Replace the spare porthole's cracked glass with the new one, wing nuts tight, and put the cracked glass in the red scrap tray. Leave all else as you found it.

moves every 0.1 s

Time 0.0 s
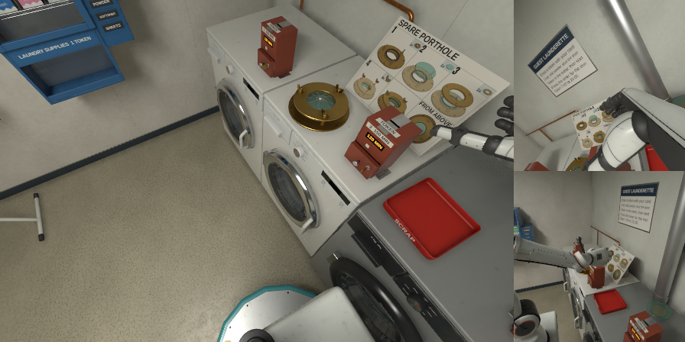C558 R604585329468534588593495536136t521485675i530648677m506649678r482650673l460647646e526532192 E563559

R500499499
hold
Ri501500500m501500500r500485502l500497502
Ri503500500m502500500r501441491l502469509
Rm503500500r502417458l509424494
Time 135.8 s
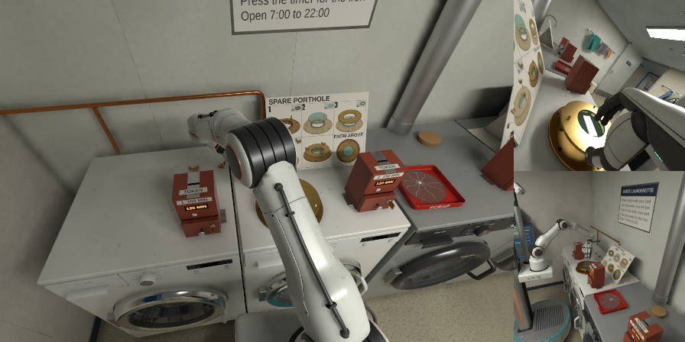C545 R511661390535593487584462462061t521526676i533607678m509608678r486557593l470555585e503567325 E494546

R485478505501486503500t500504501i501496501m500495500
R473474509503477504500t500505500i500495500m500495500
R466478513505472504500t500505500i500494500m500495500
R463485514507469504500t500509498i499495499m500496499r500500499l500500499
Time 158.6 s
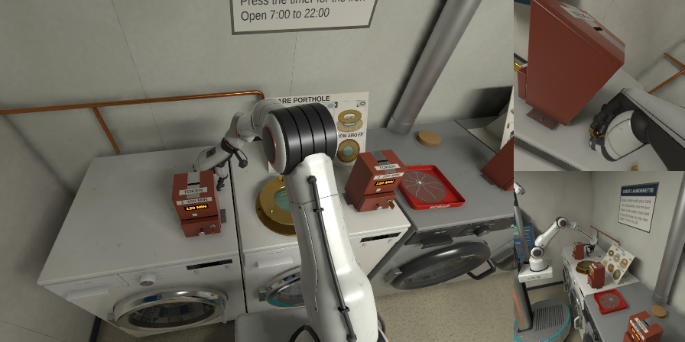C545 R459679398501600500401501487009t521548677i534579679m509578678r486557586l470558577e518560324 E494546

R505475512502500501500i498492497r500501496l500501497
R516467511504500502500r500501496l500501497
R528464504507500503500l500501497
R539466493508500503500t501514496i498491496m500494497r499502498
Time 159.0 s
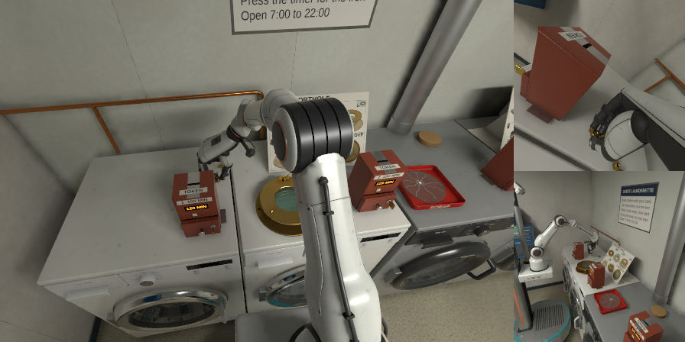C545 R465666403498600507401499487009t521549676i534580679m509578678r486558581l469559573e523554319 E494546

R543473484508500503500
R545480478506499502500i498491497r499502499
R544485475503499500500r500502499
R543489474500500498500
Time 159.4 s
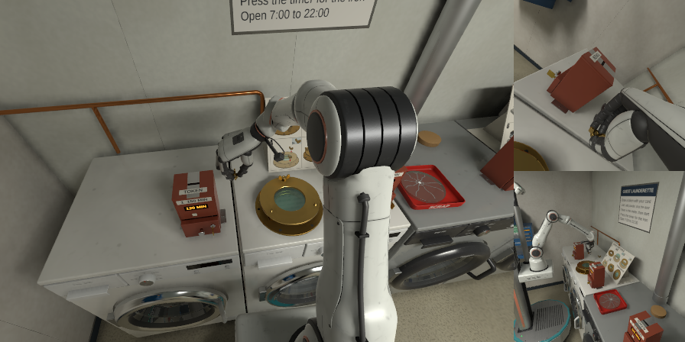C545 R483657396494598517401496487009t521549676i534579679m509578678r486561580l469560572e532543305 E494546

R543490472496500497500
R541494471493500496500
R540498469491500496500
R538502466490500496500
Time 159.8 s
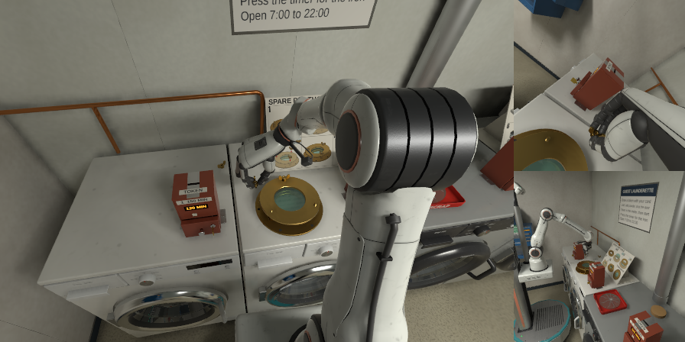C545 R501654383498599510401499487009t521548676i534579679m509578678r486561580l469560572e537538296 E494546

R535506464490499497500
R527509468493499497500
R519509474495500498500
R509506484
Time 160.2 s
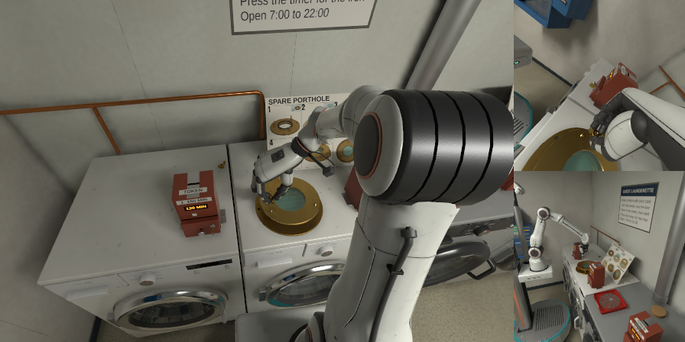C545 R513657370500600502401500487009t521549676i534579679m509578678r486561580l469560572e539537292 E494546

hold
hold
R500499500
R500500499
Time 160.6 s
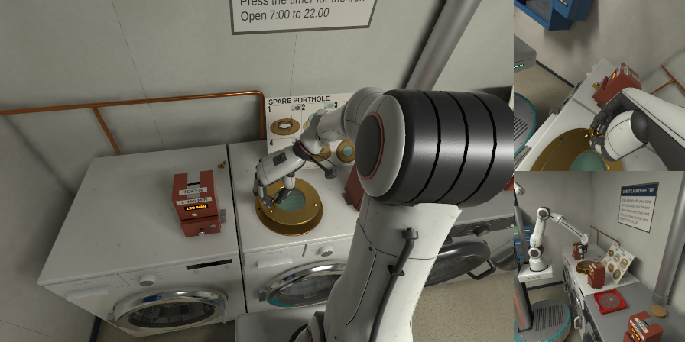C545 R514658368501600500401501487009t521549676i534579679m509578678r486561580l469560572e540537292 E494546

R499507498
R497514497
R498514497
R500510499
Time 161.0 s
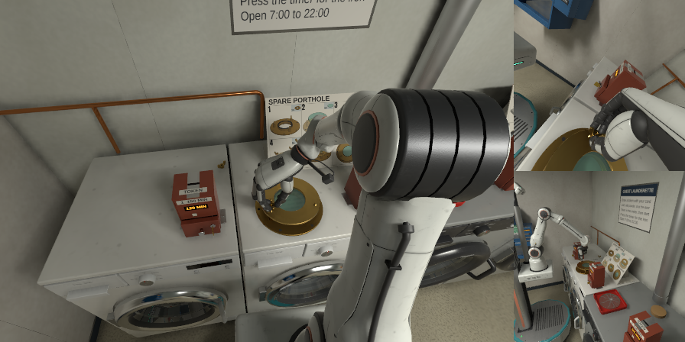C545 R513663367501600500401501487009t521549676i534579679m509578678r486561580l469560572e539537294 E494546

R501507499
R500507499
R500507499
R501507499500501499500
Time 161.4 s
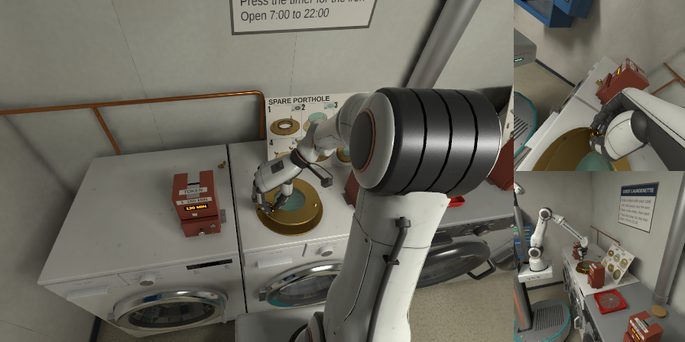C545 R513666367501600500401501487009t521549676i534579679m509578678r486561580l469560572e540538296 E494546

R502504500500508500500
R502501500501515500500
R502501500501518500500
R502501500501518500500
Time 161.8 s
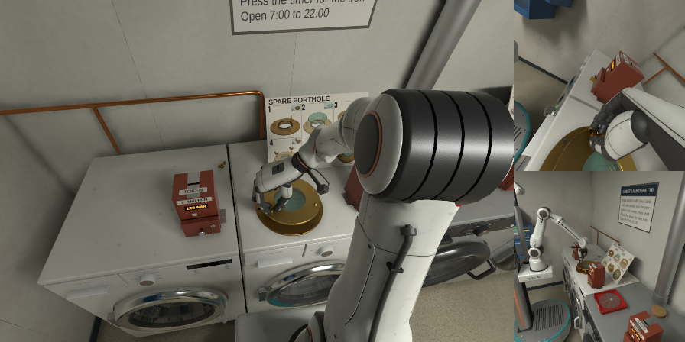C545 R513667367501600499400501505009t521549676i534579679m510578678r486561580l469560572e540537292 E494546

R502501500501512500500
hold
hold
R501498500t501510497i499493497m499496498
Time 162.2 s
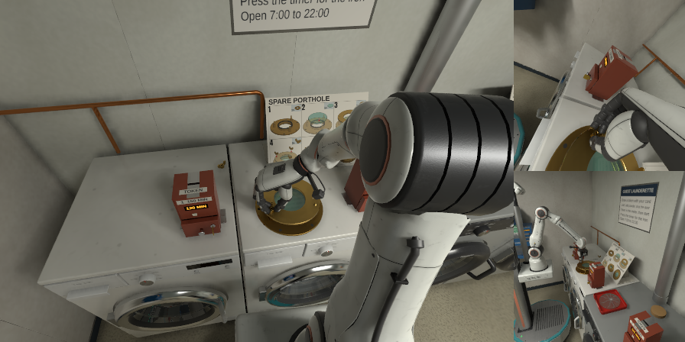C545 R513667367501600499401501516009t521549676i534579679m510578678r486561580l469560572e540536289 E494546

R500495499t500503499i500498499m500498499
R498494495t500499500i500501500m500501500
R494494491t500499500i499501500
R488497487t500499500i499502500m500502500
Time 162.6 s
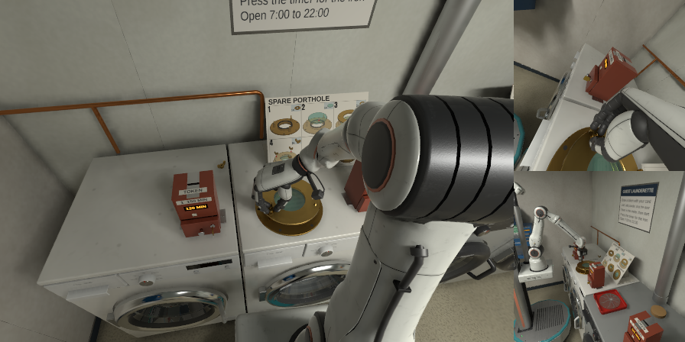C545 R512665366501600500401501516012t521547677i534580678m509580678r486561580l469560572e539535286 E494546

R482499488t500498500i500503500m500502500
R474500496t501496500i500507500m500507500r500499502l500499502
R470499508t502492499i500513500m500513500r500500505l500500504
R479499524t501490499i500514500m500515500r500499506l500499505
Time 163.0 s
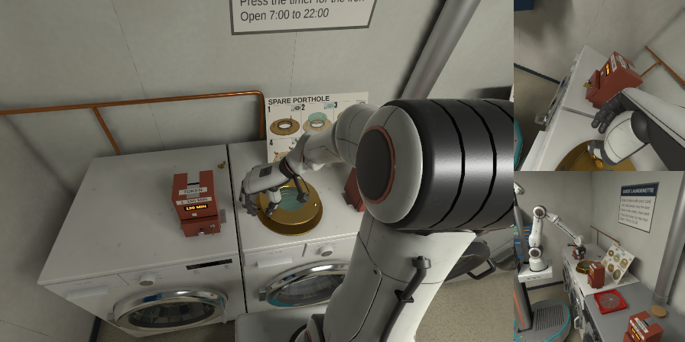C545 R502665364502600500401502516030t522537677i533588678m509587678r486560582l469559574e537535285 E494546

R496499535t500491499r500499504l501497508
R519500527t498495499r500496506
R537500511t494497499r500498507l501499503
R535500485t495496500r500498505l501500502
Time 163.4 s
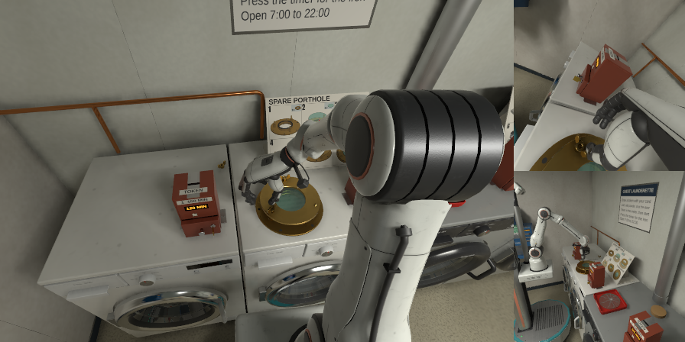C545 R507665374501600500401501516045t522532675i533598678m509598678r486557590l469556582e538537293 E494546

R519500466t497497500r500500503l501500502
R490500464r500500502
R470500477t501503501l500499501
R465500502t502506501
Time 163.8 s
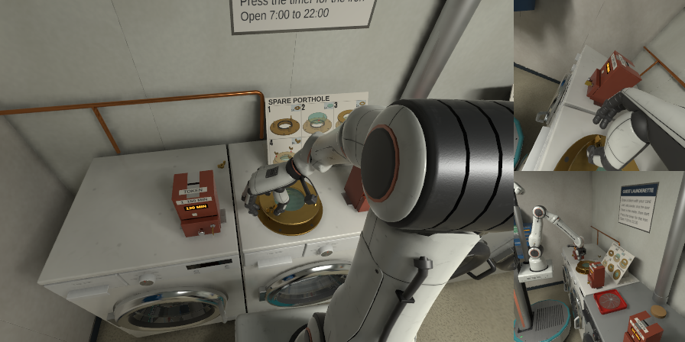C545 R505665363501600500401501516047t520529676i533598678m509598678r486557594l470556584e538534284 E494546

R473499524t502506501
R496500535
R520500532t498505500
R536500511t497502500
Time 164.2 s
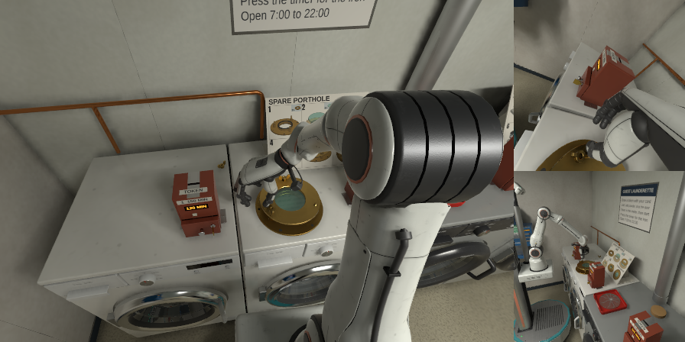C545 R503666374502600499401502515039t523537677i533598678m509598678r486557594l469555584e537537293 E494546

R537500486t497500500
R518500467t498497500
R494500462t500497500
R472500476t502497500
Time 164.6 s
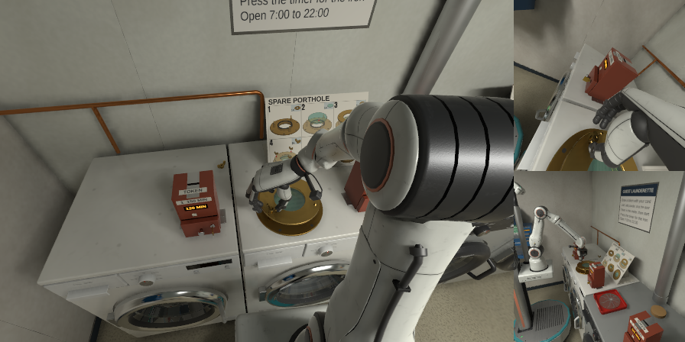C545 R510666364500600500401500516041t518536676i533598678m509598678r486557594l469555584e539535285 E494546

R462499498
R473499522t503502500
R493499536t501504500
R518500532
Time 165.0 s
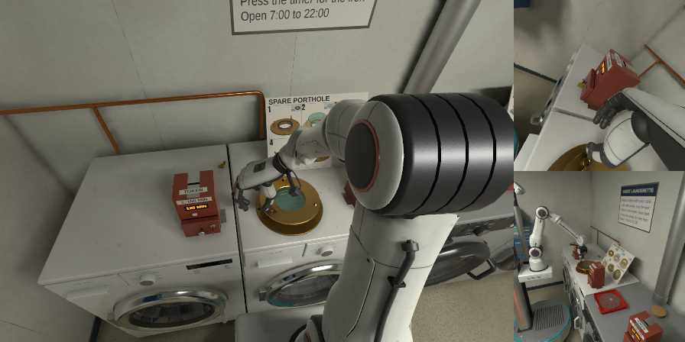C545 R500666371502600499401502516042t524535677i533598678m509598678r486557594l469555584e536536291 E494546

R536500515t498502500
R537500489t497499500
R522500468500500500500
R496500463t500497500
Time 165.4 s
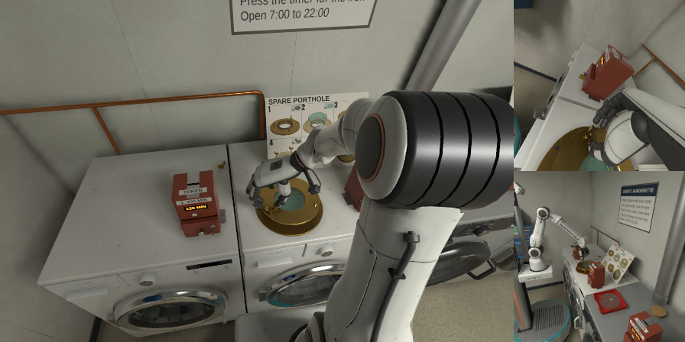C545 R511666368500600500401500516038t519538676i533598678m509598678r486557594l469555584e539536289 E494546

R474500473t502497500
R465500497
R469500520t503501500
R491499534t501503500
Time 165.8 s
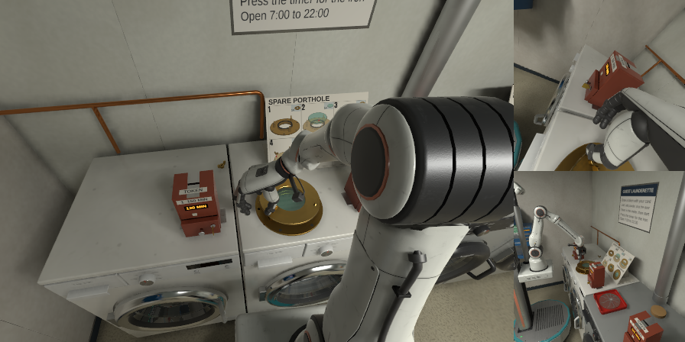C545 R500666366502600499401502515045t523532677i533598678m509598678r486557594l469555584e536535288 E494546

R515499534t499504500
R534499516t497503500
R539500493t496500500
R522500471t498497500
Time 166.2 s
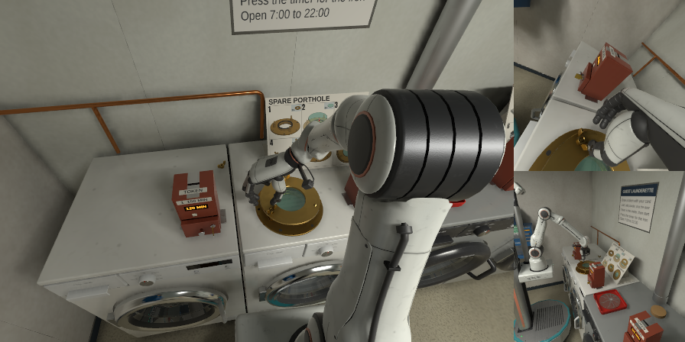C545 R510666373501600499401501515037t521539676i533598678m509598678r486557594l469555584e539537292 E494546

R499500463
R482500473t502497500
R476500490t503498500
R479500503t503501500
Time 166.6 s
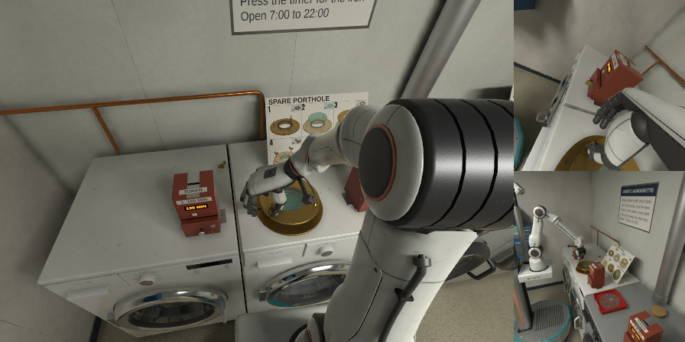C545 R505666363502600500401502515045t520532677i533598678m509598678r486557594l469555584e538535285 E494546

R485499509t503504500
R492499511
R497499510t499507499
Rt497506499
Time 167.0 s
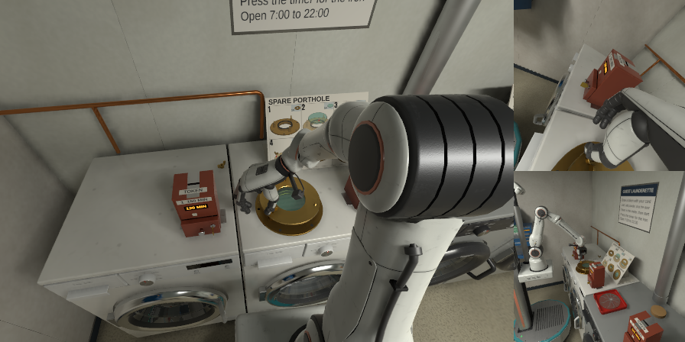C545 R501666367502600499401502516044t527533677i533598678m509598678r486557594l469555584e537535288 E494546

R500499503t494506499
Rt494505499
Rt494504499
R501499501t494502499
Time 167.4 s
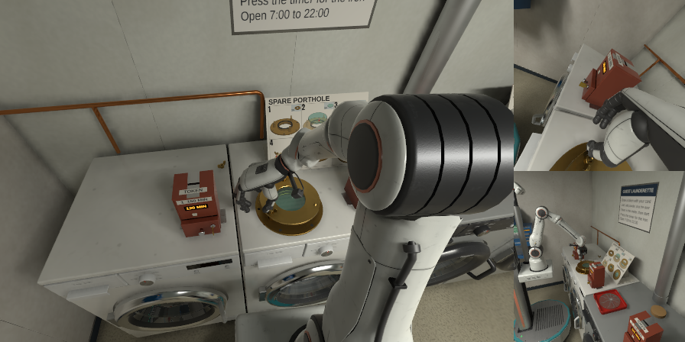C545 R501666367501600499401502516039t523538676i533598678m509598678r486557594l469555584e537536288 E494546

R501499506
R500499513t496500500
R506500516t496499500
R515500514t496497501
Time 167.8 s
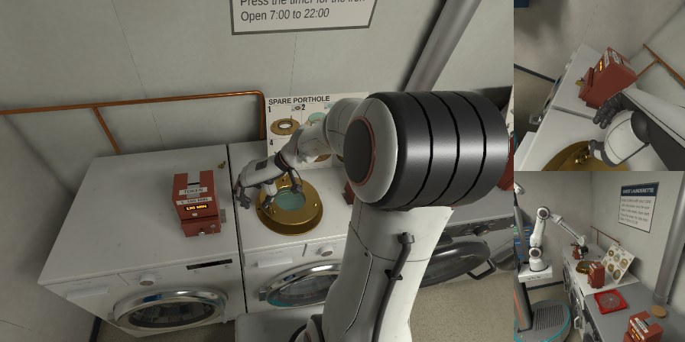C545 R501666371501600499401502516036t521540676i533598678m509598678r486557594l469555584e537537292 E494546

R518500507t497496501
R516500500t498494501
R510500497t499493501
Rt500492501
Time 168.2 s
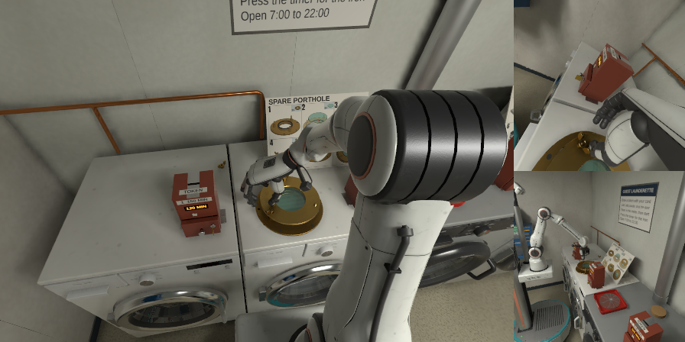C545 R507666373501600499401501516036t518540676i533598678m509598678r486557594l469555584e538537293 E494546

Rt501492501
Rt502491501
Rt503491501
R503500498t503491501
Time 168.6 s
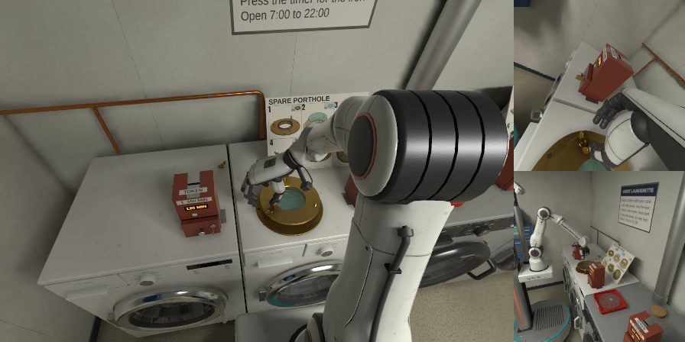C545 R507666373501600499401501516039t519538676i533598678m509598678r486557594l469555584e538537293 E494546

R505500497t503492501
R507500495t503492501
R507500494
R506500493t504491502
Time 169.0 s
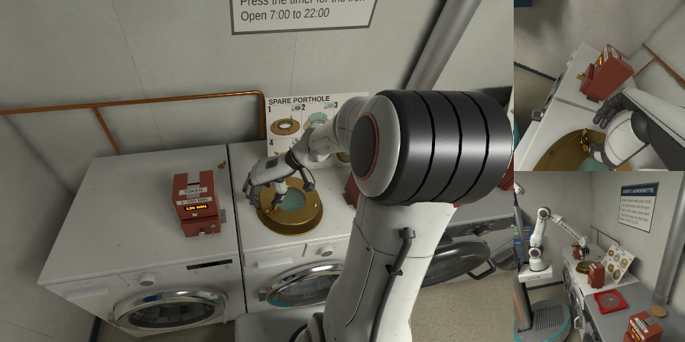C545 R508666372501600500401501515040t519537676i533598678m509598678r486557594l469555584e539537292 E494546

R505500493
R504500494t505491502
Rt506492501
hold
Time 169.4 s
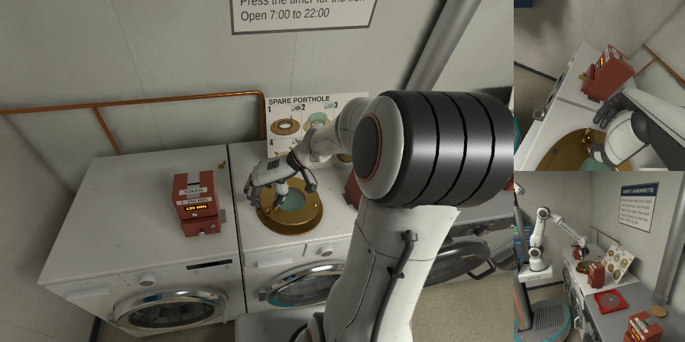C545 R509666371501600500401501515041t519536677i533598678m509598678r486557594l469555584e539536291 E494546

Rt507492501
hold
R500500499t508489501i500502500m500502500
R497499503t508489501
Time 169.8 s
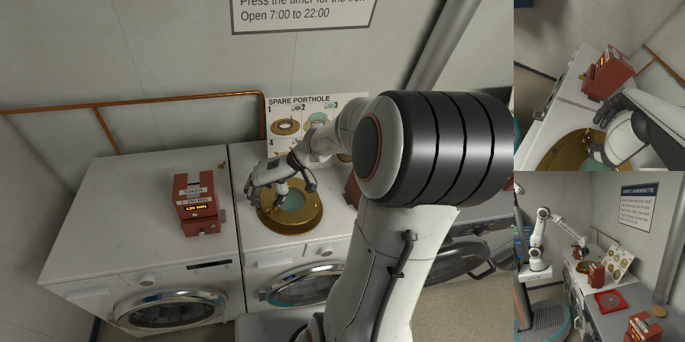C545 R509666372501600500401501515043t520534677i533598678m509598678r486557594l469555584e539537291 E494546

R495494505t508490501
R496488504
R493485508501502501500t503498500
R487486516503504501500t501501500
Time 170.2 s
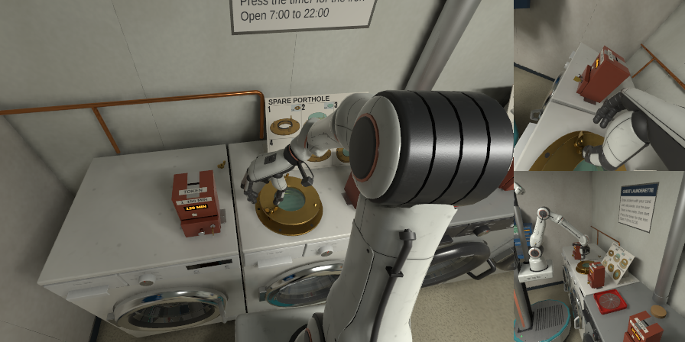C545 R506662375501600500401501516053t527525677i533600678m509600678r486557594l469555584e538537291 E494546

R479490527506506502500t496506500
R473493536510508504500t495507499
R470497540511510505500t495506499
R469501541512512506500
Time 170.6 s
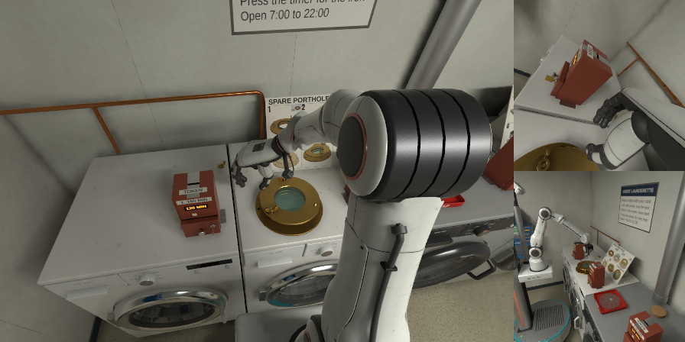C545 R495659390497599511404495527046t522532677i533600678m509600678r486557594l469555584e536538295 E494546

R469503541509513506500
R469504543505514505500
R468505545499513503500
R468507545494513500500
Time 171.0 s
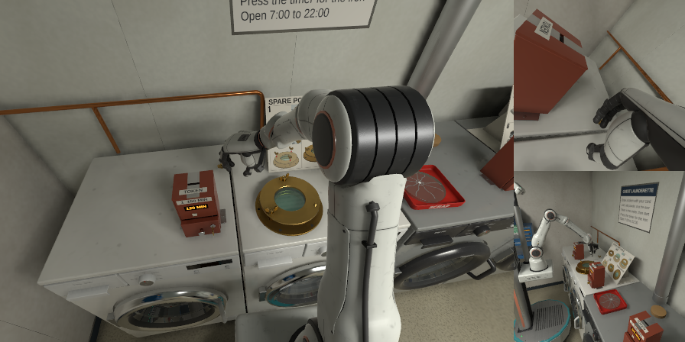C545 R481662409495599516411488545045t521533677i533600678m509600678r486557594l469555584e531543305 E494546

R467509546491512499500
R467511545490511498500
R471513540492510498500
R477514531496507499500
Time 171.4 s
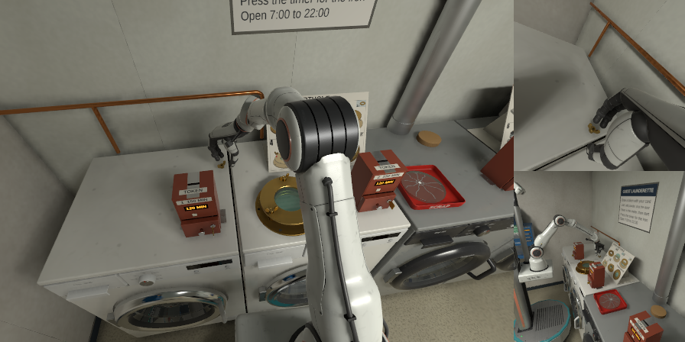C545 R468667427500600500420501560045t521533677i533600678m509600678r486557594l469555584e522556322 E494546

R487510518499504500500
R495504507501502500500
hold
R502498499
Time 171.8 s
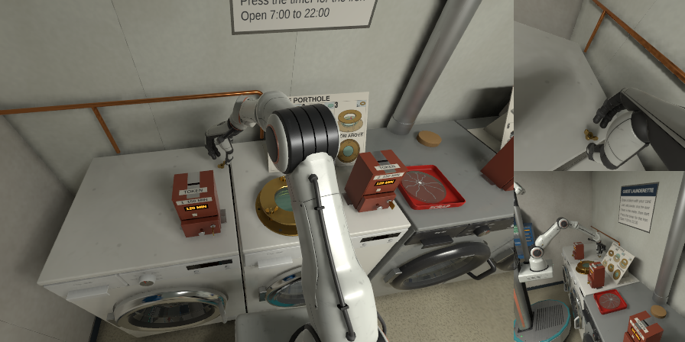C545 R464670431501600498422502563045t521533677i533600678m509600678r486557594l469555584e519561326 E494546

hold
hold
R500508501500501500500t500503500i500496500m499497500
R499516502500503500500t500504500i500494500m499495500
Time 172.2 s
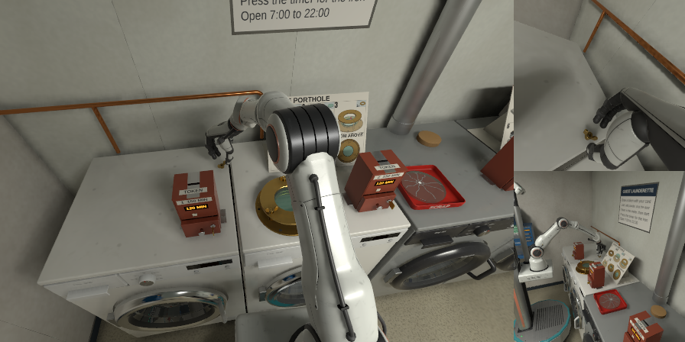C545 R464671432501600499423502563044t521534677i533599678m509599678r486557594l469555584e519561326 E494546

R499519502500503500500t500504500i500494500m500495500
R499516502501503500500t500504500i500494500m500495500
R500512501t500504500i500494500m500495500
R500509499t500504500i500494500m500495500
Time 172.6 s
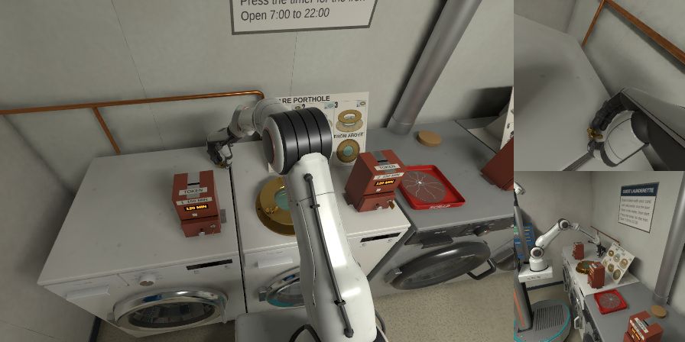C545 R464679433501600499425502566031t521539677i533590678m509592678r486557594l469555584e518564328 E494546

R501504499t500504500i500494500m500495500
Rt500504500i500494500m500495500
Rt500504500i500494500m500495500
Rt500505500i500493500m500495500
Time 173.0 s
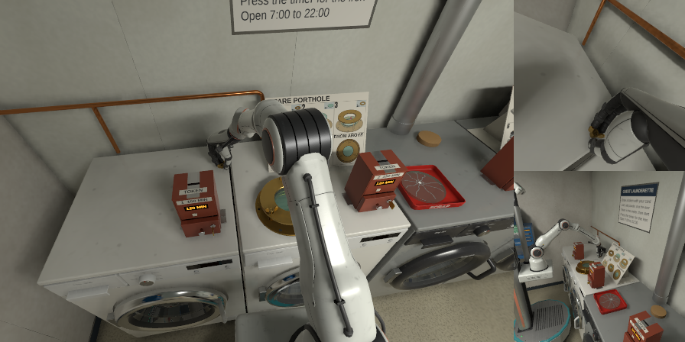C545 R464680433501600499425501566019t522544677i534583679m509585678r486557594l469555584e518565329 E494546

Rt500505500i500493499m500495500
Rt500505500i500495499m500495500
Rt500500499i500499499m500495500
Rt500499500m500495500
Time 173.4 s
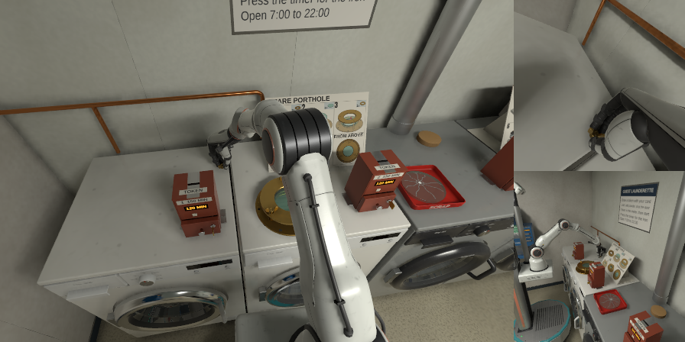C545 R464680433501600499425501566012t521546677i534580679m509579678r486557594l469555584e518565329 E494546

Rm500494500
Rt501506499i499497499m500500499
Rt501512497i499495498m500500498r500500497l501501498
Rt502515496i498493498m500498498r500500496l501501496
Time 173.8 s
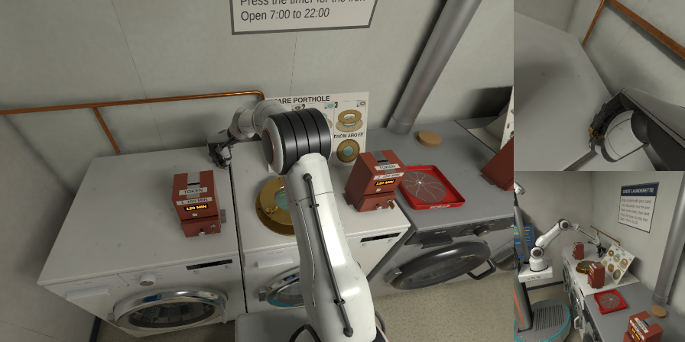C545 R464680433501600499425502566010t521547677i534579678m509577677r486557593l470555584e518565329 E494546

Rt501510497i499494498r500500496
R501496499i499493498r500500496l501501496
R502493498r500500496l501501497
R509484494501500501500r500500496l501501497
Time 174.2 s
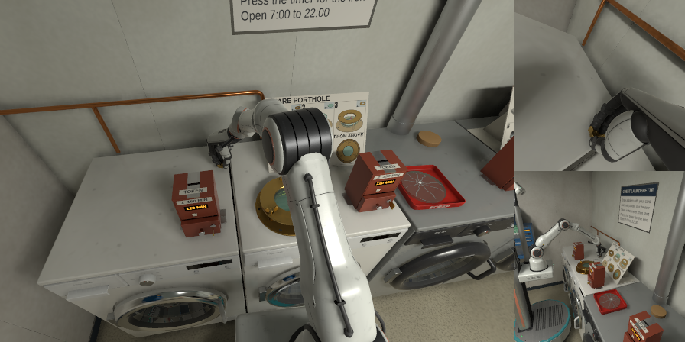C545 R464679433501600499425501566009t521548676i535579678m509576677r486557587l470557578e518564328 E494546

R517476488503499501500i498493498r500501496l500501497
R529471481506497502500t502510498r500501496l500501497
R538473474508496503500r499501496l500501497
R542478472510496503500t502511497i498492497r499501497l500501497
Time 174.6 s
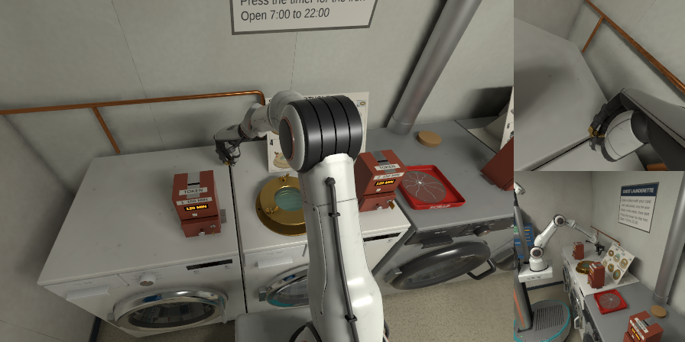C545 R475668426498600508423493563009t521548677i534580679m509576677r486558583l470558575e525552317 E494546

R540483472511496502500t502513496i498491497m499496498r499502498
R542486471511495501500r500502498
R544488469511495501500
R548489467509494499500i498490496r500502499
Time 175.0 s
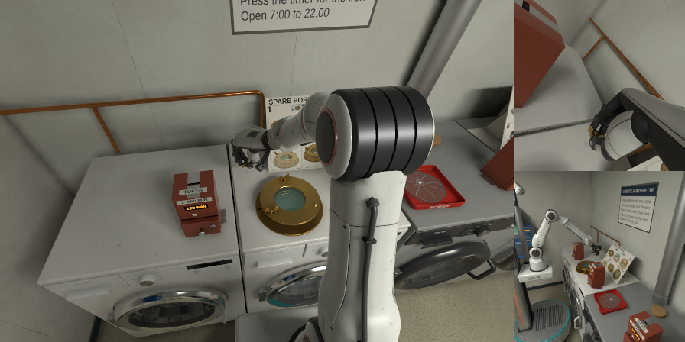C545 R492661414493596526420479556008t521549676i534580679m508576677r486560580l469559573e534541302 E494546

R547490468506494498500
R547490469502494496500
R547491469498495495500
R547492470493495495500
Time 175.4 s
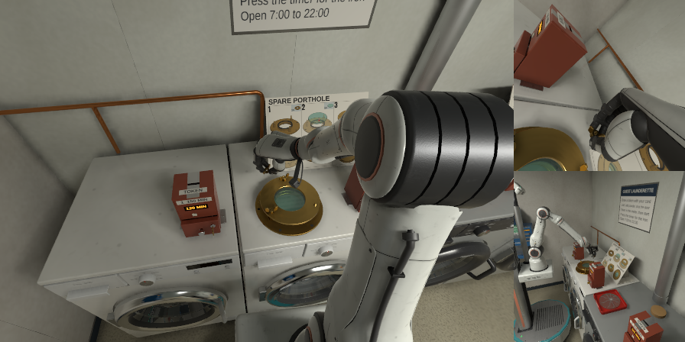C545 R512656402495595532414479547008t521548676i535579678m508576677r486561580l469559572e540536290 E494546

R547494472488494494500
R547495473485494494500
R548496473484495495500
R548498472485496497500
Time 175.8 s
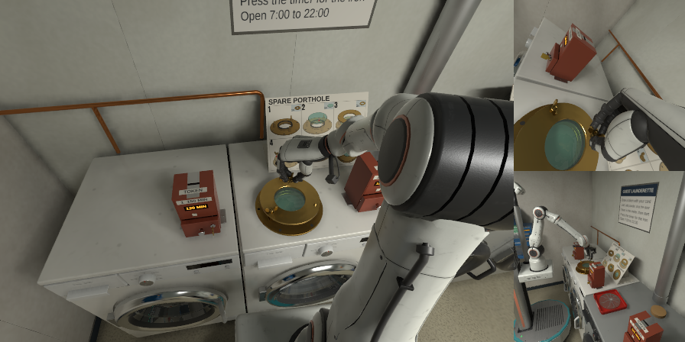C545 R532654389499599516410493542008t521548676i535579678m508576677r486561580l469559572e544535286 E494546

R548502472486496498500
R544507474488497498500
R534511480492497498500
R522510487
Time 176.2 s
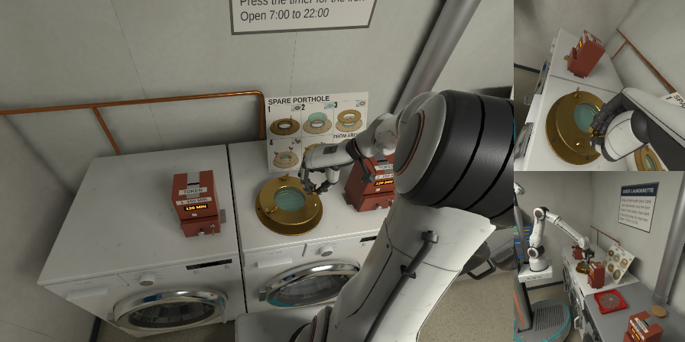C545 R550657378500600502408500538008t521548676i535579678m508576677r486561580l469559572e548537289 E494546

R510505494
R502501498498500499500
R500499499t502513496m500498499
hold
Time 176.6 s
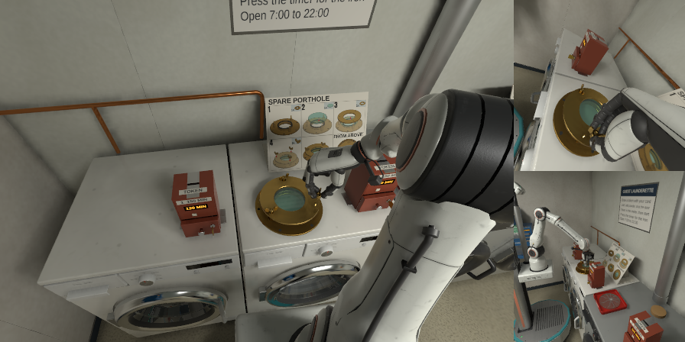C545 R552658376501600499407501538008t521548676i535579678m508576677r486561580l469559572e549537290 E494546

R499504497498500501500
R496513494496500504500
R496516494497500504500
R499512497499500502500
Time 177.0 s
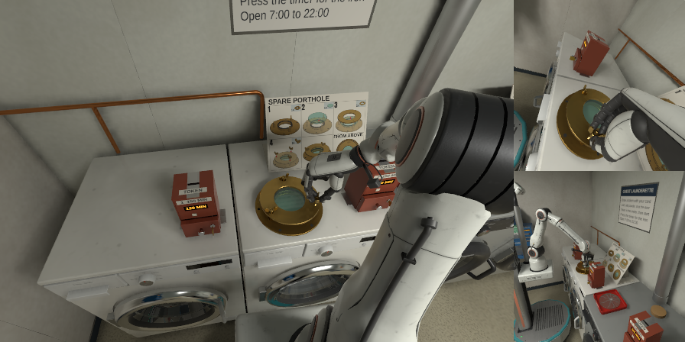C545 R551662374497600495407499538008t521549676i535579678m508576677r486561580l469559572e551538293 E494546

R500508498
R500506499
R500506499
R500507499
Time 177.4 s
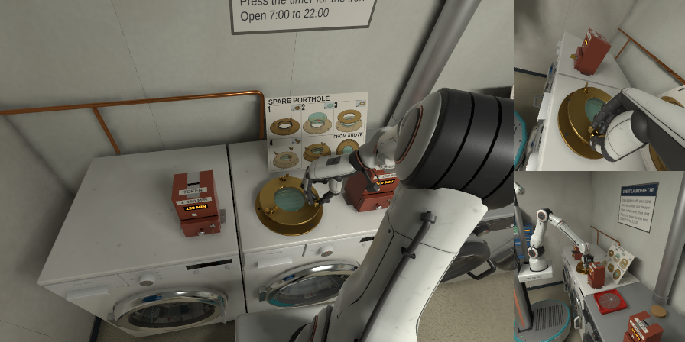C545 R551666374497600495407499538008t521549676i535579678m508576677r486561580l469559572e552539295 E494546

R500505499500505500500
R500501499500513500500
R500500498500518500500
R500501498501520500500
